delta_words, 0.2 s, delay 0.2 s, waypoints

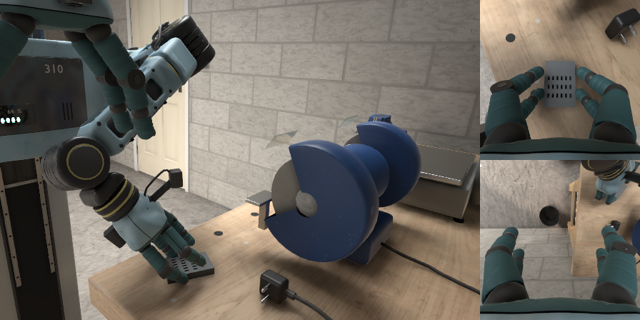R -143 60 260, 0 100 0, 64 0 77, 112, tips 19 -66 131, 19 66 131, -19 66 131, -19 -66 131. L -76 304 455, 59 76 26, 40 0 -92, 44, tips 19 30 131, 19 -30 131, -19 -31 131, -19 31 131. Camera 1210, 1 29 96, 100 -4 0

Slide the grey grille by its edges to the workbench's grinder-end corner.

R right 0 L near 1 tipaway 0 open 14t500508500i500492500m500498499r500504500
